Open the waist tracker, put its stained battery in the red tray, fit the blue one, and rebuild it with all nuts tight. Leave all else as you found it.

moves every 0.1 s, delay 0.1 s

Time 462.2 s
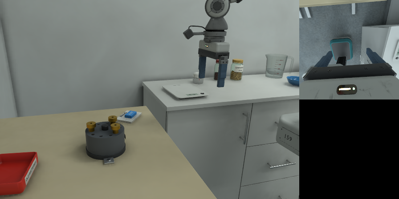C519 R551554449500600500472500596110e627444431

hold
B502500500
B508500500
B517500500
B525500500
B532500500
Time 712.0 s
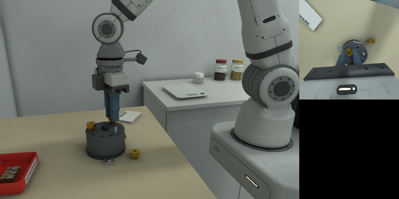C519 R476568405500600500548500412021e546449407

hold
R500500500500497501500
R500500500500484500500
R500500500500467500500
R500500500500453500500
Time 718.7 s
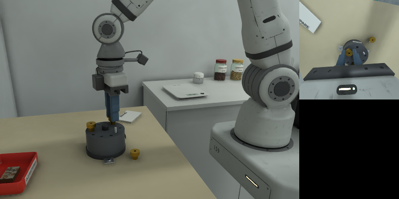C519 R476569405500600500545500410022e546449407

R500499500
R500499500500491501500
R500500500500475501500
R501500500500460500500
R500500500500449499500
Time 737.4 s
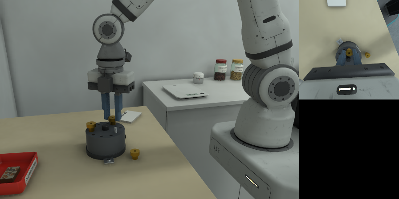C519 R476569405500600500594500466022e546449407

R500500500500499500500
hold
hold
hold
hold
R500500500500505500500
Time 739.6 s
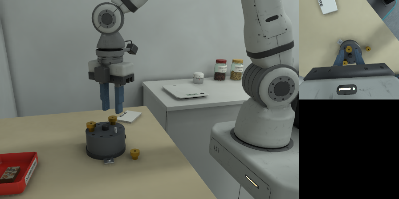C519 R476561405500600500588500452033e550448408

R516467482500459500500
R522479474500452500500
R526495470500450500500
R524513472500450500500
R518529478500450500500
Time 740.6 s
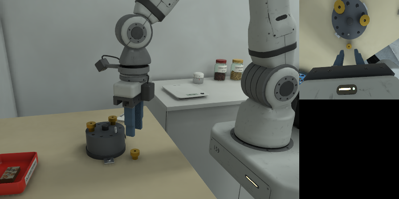C519 R492571386500600500529500596033e557446403

R500520499500465500500
R500512500500478500500
R500505500500491500500
hold
hold
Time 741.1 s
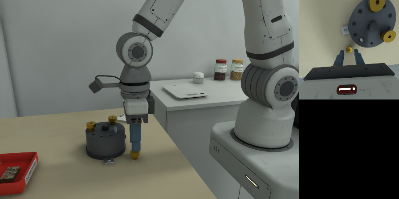C519 R492579386500600500485500599033e549448401

R500504500
R500509500
R500511500
R500509500
R500506500
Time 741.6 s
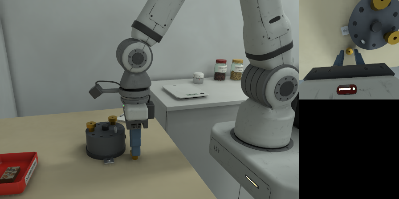C519 R492582386500600500485500599033e547449400

R500504500499500500481
hold
R500500501500500500500
hold
R500500500
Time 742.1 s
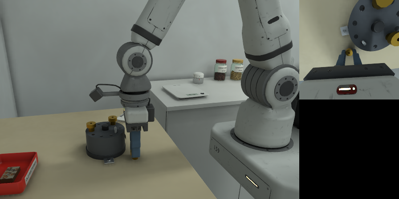C519 R492584386500600500485500599022e545450400

hold
R500499500500498500500
R500494500500489500490
R500487500500478500500
R501480500500464501500
R500474500500453501500
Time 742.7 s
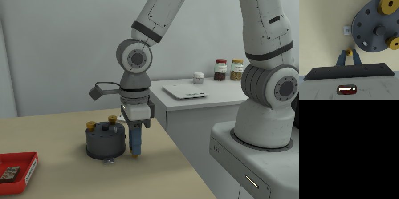C519 R492581386500600500468500595022e547449400

R499470501501449500500
R497468502501448500500
R495468502500448500500
R493470504500448500500
R488476506501448500500
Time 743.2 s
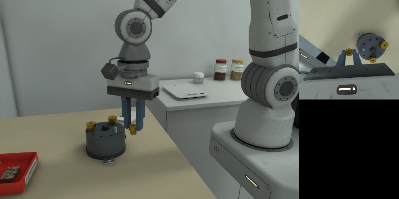C519 R491565387500600500405500530021e559445404

R484484508501448500500
R481494509500448500500
R480503510500448500500
R484510507500448500500
R490513504500449501500
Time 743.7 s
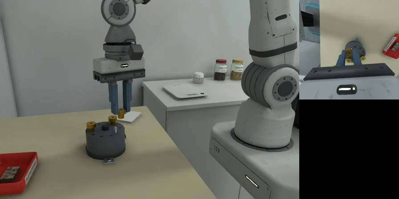C519 R482559391500600500422500438021e557446405

R496512502500458501500
R499509501500470500500
R500505500500484500500
hold
hold
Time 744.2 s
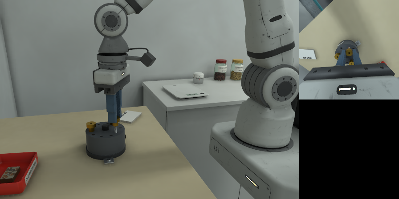C519 R479564392500600499477500403021e551447404

hold
hold
R500501500
R500503500
R500504500501500500500
R500505500
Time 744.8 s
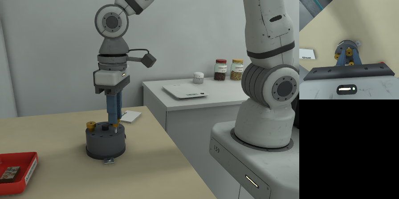C519 R479565392500600499477499403021e551447404

R501505500
R500504501
R500503500
R500504500
R500504500
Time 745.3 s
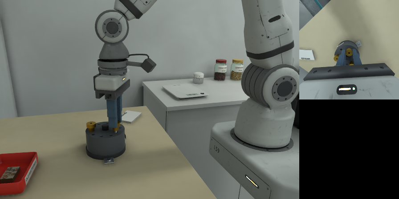C519 R480567393500600500477500403021e549448404

R500504500
R500500500
hold
hold
hold
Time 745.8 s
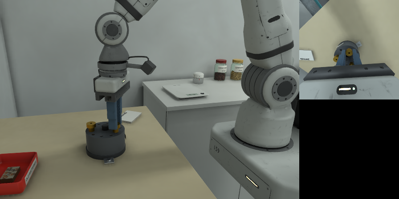C519 R479568393500600500477500403021e549448404

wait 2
R500500500500517500500
R500500500500535500500
R500500500500547500500
R500500500500554500500
R500500500499558500500
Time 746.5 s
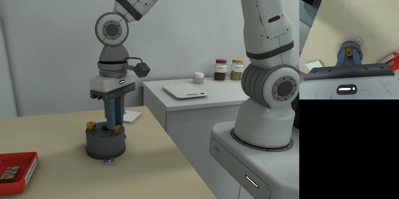C519 R479568393500600500437500422021e548448404

R500500500500559501500
R500500500500559501500
R500500499499559500500
R500500499499559500500
R500500499500559500500
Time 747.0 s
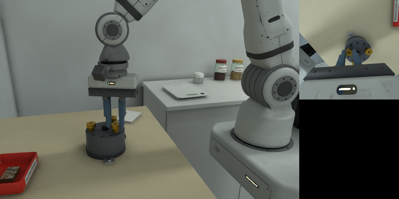C519 R480568393500600500402500521021e548448404

R500500499500559500500
R500500499499559501500
R500500499499559501500
R500500499500560500500
R500500499500559500500
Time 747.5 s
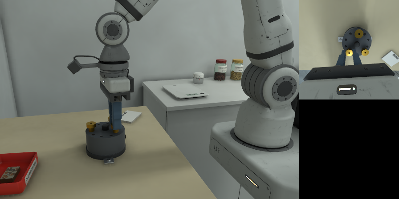C519 R480568393500600500475500597021e549448404

R500500499499559500500
R500500499499559500500
R500500500500559500500
R500500500499559501500
R500500500499559501500
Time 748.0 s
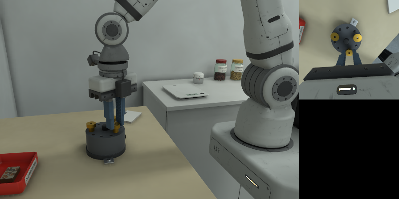C519 R480568393500600500576499565021e548448404

R500500500500559500500
R500500500500559500500
R500500500499559501500
R500500500499558501500
R500500500500551500500
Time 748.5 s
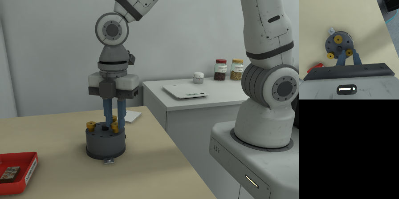C519 R480568392500600500592500461021e548448404

R500500500500541500510
R500500500500524500508
R500500500500509500500
hold
R500500500500497500500
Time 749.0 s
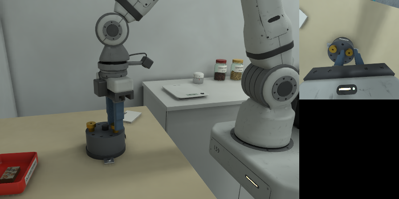C519 R479568392500600500552500415029e548448404

R500500500500483500500
R500500500500467500500
R500500500500453500500
R500499500500445500500
R500499500500442500500
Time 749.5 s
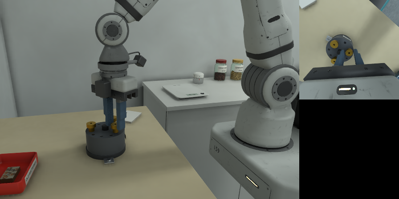C519 R479569392500600500584500446029e548448404

R500500500501441500500
R501500500501441500500
R501500500500441500500
R500500500500441500500
R500500500500441500500
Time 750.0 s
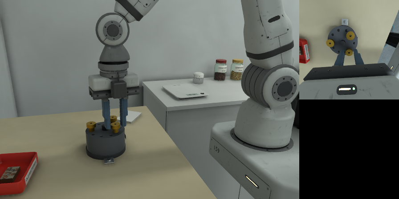C519 R480568392500600500586500551029e549448404

R500500500500441500500
R500500501501441500500
R500500500501441500500
R500500499500441500500
R500499500500441500500
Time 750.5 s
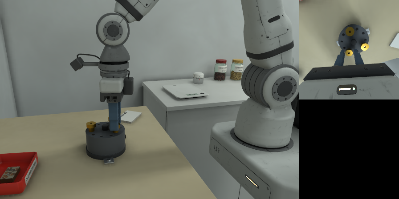C519 R480569392500600500492500600029e549448404

R500499501501441500500
R500500500501441500500
R501500500500441500500
R501500500500441500500
R500500500501441500500
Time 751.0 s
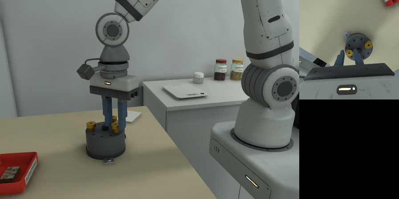C519 R480568392500600500407500537029e549448404

R500500500501441500500
R500500500500441500500
R500499500500441500500
R500500500500442500500
R500500500500449500500
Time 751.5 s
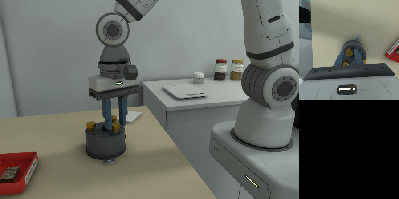C519 R480568392500600500426500433029e549448404

R500500500500459500500
R500499500500476500500
hold
hold
hold
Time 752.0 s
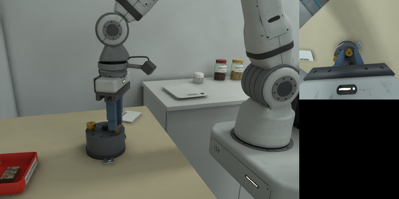C519 R480568392500600500477500403029e549448404

R500500500500500500485
hold
hold
hold
hold
hold
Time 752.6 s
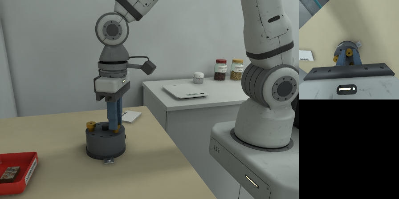C519 R480568392500600500477500403022e548448404

R500500500500509500500
R500500500500525500490
R500500500500541500500
R501500500500552500500
R501500500500557500500
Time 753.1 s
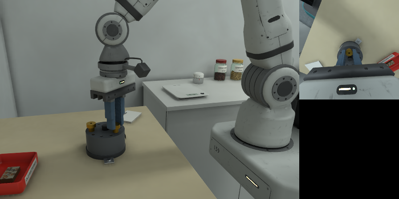C519 R480568392500600500437500422022e548448404

R501500500500558500500
R501500500500559500500
R501500500500559500500
R501500500500559500500
R501500500500559500500
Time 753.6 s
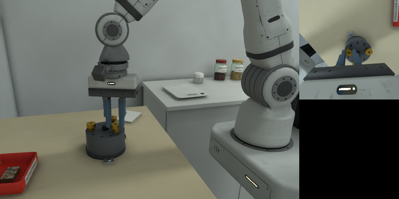C519 R479568392500600500402500521021e549448404

R501500500500559500500
R501500500500559500500
R501500500500559500500
R501500500500559500500
R501500500500559501500
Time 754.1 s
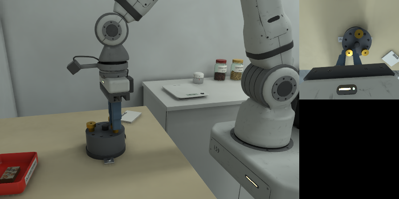C519 R479568392500600500475500597021e548448404

R501500500500559501500
R501500500499559500500
R501500500499559500500
R501500500499559500500
R501500500499559500500
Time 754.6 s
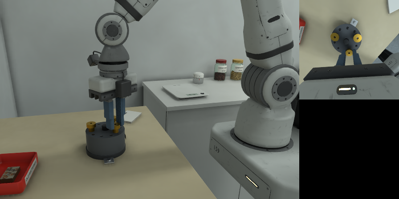C519 R479568393500600500576500565021e548448404

R501500500499559500500
R501500500500559500500
R501500500500559500500
R501500500500560500500
R501500500500555501500
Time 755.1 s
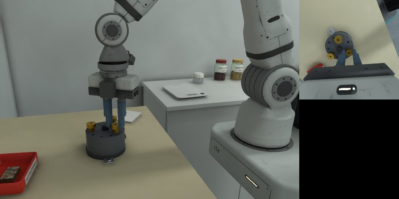C519 R480568393500600500592500461021e548448404

R501500500500547501500
R501500500500533500510
R501500500500515500508
hold
R500500500500500500500
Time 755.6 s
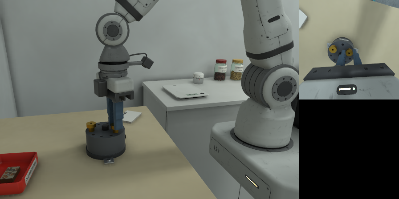C519 R480569393500600500552500415027e549448404

hold
R500500500
R500500500500491500500
R500500500500475500500
R500500500500460500500
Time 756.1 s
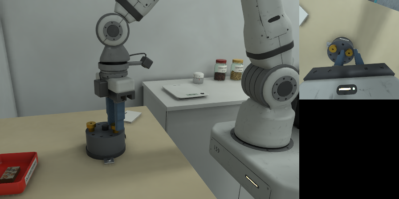C519 R480569393500600500561500421029e548448404

R500500500500449500500
R500499500500443500500
R500499500500441500500
R500500500500441500500
R500500500501441500500
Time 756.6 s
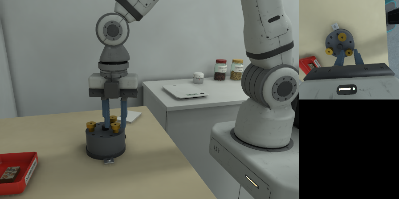C519 R480568392500600500600500509029e549448404

R500500500501441500500
R500500500500441500500
R500500500500441500500
R500500500500441500500
R501500500501441500500
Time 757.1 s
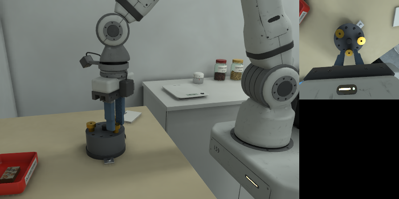C519 R480569392500600500536500593029e548448404

R501500500501441500500
R500499500500441500500
R500499500500441499500
R500500500501441500500
R500500500501441500500
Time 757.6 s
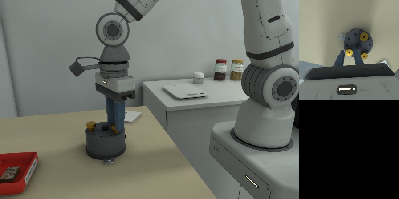C519 R480568392500600500432500574029e549448404

R500500500500441500500
R500500500500441500500
R500500500500441500500
R500500500500441500500
R500500501500441500500
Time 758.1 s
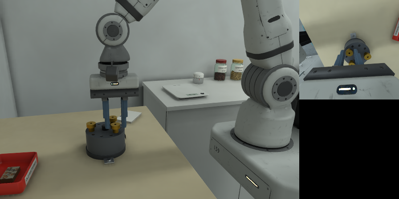C519 R480569392500600500404500472029e548448404

R500500500501441500500
R500499500501445500500
R500499500500453500500
R500500500500468500500
R500500500500485500500
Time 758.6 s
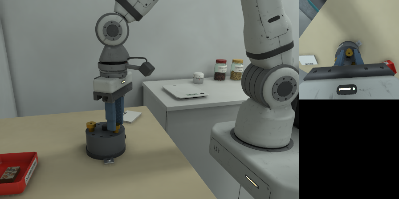C519 R480568393500600500470500405029e548448404

hold
hold
R500500500500500500485
hold
hold
hold
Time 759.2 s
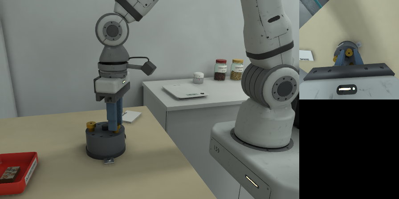C519 R480569392500600500478500403023e548448404

hold
hold
R500500500500503500500
R500500500500517500490
R500500500500533500500
R500500500500547500500
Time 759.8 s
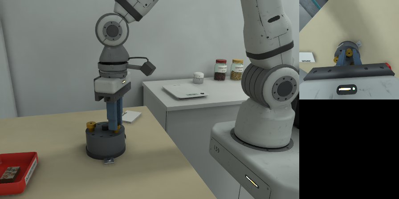C519 R480569392500600500467500406022e548448404

R500500500500555500500
R501500500500558501500
R501500500500559501500
R501500500499559500500
R501500500499559500500
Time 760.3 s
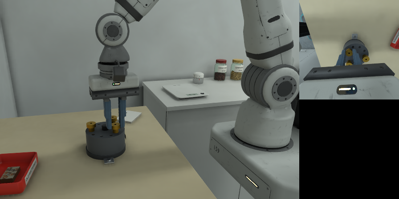C519 R480569392500600501403500477021e548448403

R501500500499559500500
R501500500500559500500
R501500500500559500500
R501500500500559500500
R501500500500559500500
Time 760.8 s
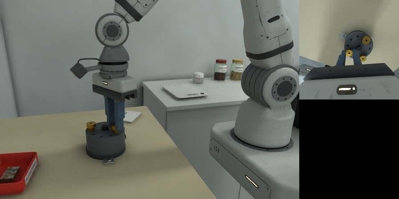C519 R479569392500600500436500577021e548448404

R501500500500559500500
R501500500499559500500
R501500500499559500500
R501500500500559500500
R501500500500559500500
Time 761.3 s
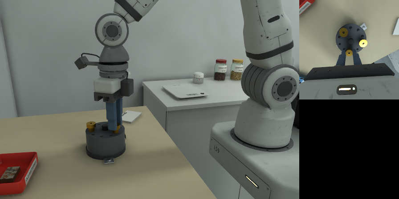C519 R479569393500600500541500591021e548448404

R501500500500559500500
R501500500500559501500
R501500500500559501500
R501500500499559500500
R501500500499559500500
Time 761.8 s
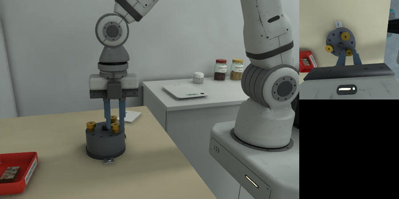C519 R480569393500600501600500504021e548448404

R501500500500558500500
R501500500500551500500
R501500500500541500510
R501500500500524500508
R500500500500509500500
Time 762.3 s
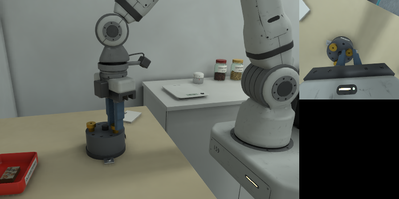C519 R480569393500600500559500419021e548448404

hold
R500500500500497500500
R500499500500483500500
R500499500500466500500
R500500500500453500500
